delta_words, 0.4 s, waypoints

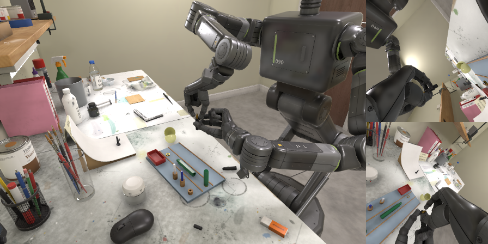R 32 323 638, 2 100 5, -82 -1 57, 4, tips 15 32 125, 16 61 126, 6 42 71, -9 40 63, -21 38 57. L 37 353 637, -90 -2 43, -43 7 -90, 6, tips 14 -35 124, 23 -56 125, 7 -56 125, -11 -43 56, -22 -42 51. Base. Camera 511, -2 48 88, 100 4 0

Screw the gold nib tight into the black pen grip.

R up 1 near 1 tipnear 1 ccw 39 tipright 2 open 1t500500500i500500500m500502503r500500503l500500502 L right 0 tipaway 0 close 6t502485495i499507497m499508496r500500500l500500500 B500500500
